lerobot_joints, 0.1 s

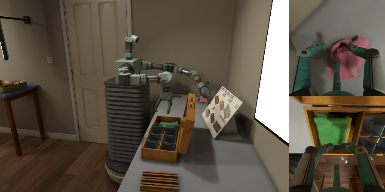R joints 98 75 -98 100 -123 108 -69, 435 -469 155, 1 0 -100, -51 -86 0, 58, tips 0 -19 147, 16 10 147, -63 36 147. L joints 82 28 -95 48 -114 56 -87, 767 280 74, 52 -7 -85, -12 -99 1, 61, tips 0 39 147, 33 -19 147, -34 -19 147. Torso joints 377. Base. Camera 573 -1774 670, -21 93 -29, 98 22 -1
{"right_j1.pos": 98.2, "right_j2.pos": 74.6, "right_j3.pos": -97.9, "right_j4.pos": 100.5, "right_j5.pos": -123.0, "right_j6.pos": 108.3, "right_j7.pos": -68.6, "right_grip.pos": 41, "right_thumb_x.pos": 0.0, "right_thumb_y.pos": -18.8, "right_thumb_z.pos": 146.6, "right_index_x.pos": 16.2, "right_index_y.pos": 9.7, "right_index_z.pos": 146.9, "right_middle_x.pos": -63.5, "right_middle_y.pos": 36.4, "right_middle_z.pos": 146.7, "left_j1.pos": 81.9, "left_j2.pos": 28.3, "left_j3.pos": -94.8, "left_j4.pos": 48.4, "left_j5.pos": -113.5, "left_j6.pos": 55.6, "left_j7.pos": -86.8, "left_grip.pos": 43, "left_thumb_x.pos": 0.0, "left_thumb_y.pos": 38.6, "left_thumb_z.pos": 146.6, "left_index_x.pos": 33.1, "left_index_y.pos": -19.0, "left_index_z.pos": 146.6, "left_middle_x.pos": -33.5, "left_middle_y.pos": -19.0, "left_middle_z.pos": 147.0, "t1.pos": 376.9, "forward.pos": 0.0, "left.pos": 0.0, "turn_left.pos": 0.0}

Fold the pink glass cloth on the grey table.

{"right_j1.pos": 98.2, "right_j2.pos": 74.7, "right_j3.pos": -97.9, "right_j4.pos": 100.5, "right_j5.pos": -122.9, "right_j6.pos": 108.2, "right_j7.pos": -68.6, "right_grip.pos": 41, "right_thumb_x.pos": 0.0, "right_thumb_y.pos": -18.8, "right_thumb_z.pos": 146.6, "right_index_x.pos": 16.4, "right_index_y.pos": 9.8, "right_index_z.pos": 146.9, "right_middle_x.pos": -62.6, "right_middle_y.pos": 35.9, "right_middle_z.pos": 146.4, "left_j1.pos": 79.8, "left_j2.pos": 28.6, "left_j3.pos": -92.8, "left_j4.pos": 46.9, "left_j5.pos": -111.2, "left_j6.pos": 53.3, "left_j7.pos": -88.9, "left_grip.pos": 43, "left_thumb_x.pos": 0.0, "left_thumb_y.pos": 38.4, "left_thumb_z.pos": 146.6, "left_index_x.pos": 32.6, "left_index_y.pos": -18.3, "left_index_z.pos": 146.5, "left_middle_x.pos": -33.7, "left_middle_y.pos": -19.0, "left_middle_z.pos": 146.9, "t1.pos": 376.9, "forward.pos": -0.1, "left.pos": 0.0, "turn_left.pos": 0.0}
